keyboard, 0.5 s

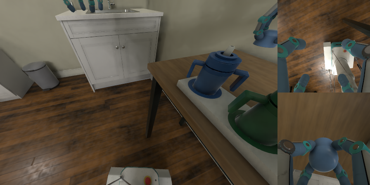R 373 71 295, 0 100 0, -99 0 16, 40, tips 0 -26 122, 25 0 122, 0 27 122, -27 0 122. L -173 17 421, 0 100 0, 78 0 63, 77, tips 0 46 122, 45 0 123, 0 -45 123, -45 0 123. Base. Camera 1003, 0 71 71, 100 0 0

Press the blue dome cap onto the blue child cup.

R> a101 r33 s54 x15
